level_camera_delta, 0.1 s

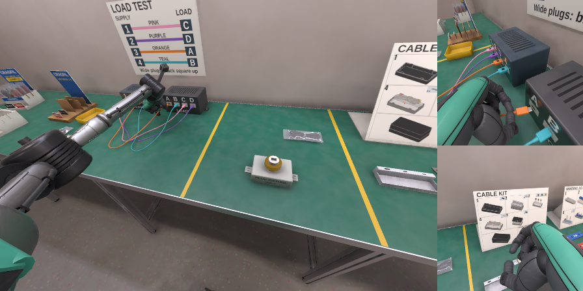R 451 79 233, -24 90 35, 83 0 55, 5, tips 17 32 107, 18 61 108, 6 43 74, -10 40 66, -22 39 60. L -290 355 658, 19 87 45, 92 0 -39, 0, tips 18 -39 107, 20 -50 108, 6 -45 63, -10 -44 56, -22 -42 51. Base. Head 18 30. Camera 399, -5 68 73, 100 8 0

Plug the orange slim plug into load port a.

R500500500500500500499t500500500i500500500m500500500r500500500l500500499 L503499505500497499500t501491495i502509494m500501500r500501500l501500500 B500500500 E500500
